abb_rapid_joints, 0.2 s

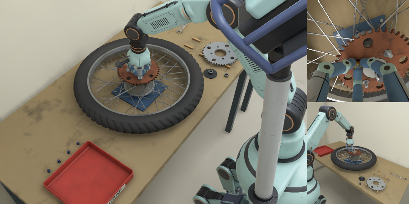R joints -11 24 92 -9 51 60, 517 83 145, 8 -7 -99, 72 -69 10, 8, tips 0 -12 146, 10 7 147, -11 6 147. Torso joints 194. Base. Camera -168 777 1083, 44 -49 -75, -76 -66 -1
MoveAbsJ [-11.3,23.9,91.6,-8.9,50.9,60.3], vmax, fine, tool0;
g_MoveTo 8.3;
Set_thumb [0.0,-12.2,146.0];
Set_index [10.1,6.9,146.7];
Set_middle [-10.5,5.8,146.6];
Set_torso [193.7];
Set_base [0.0,0.0,0.0];

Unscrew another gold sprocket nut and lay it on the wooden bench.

MoveAbsJ [-11.2,23.9,91.6,-8.7,51.1,31.4], vmax, fine, tool0;
g_MoveTo 0.0;
Set_thumb [0.0,-5.8,143.2];
Set_index [0.5,-0.3,140.8];
Set_middle [-1.4,0.4,141.3];
Set_base [0.0,0.1,0.0];
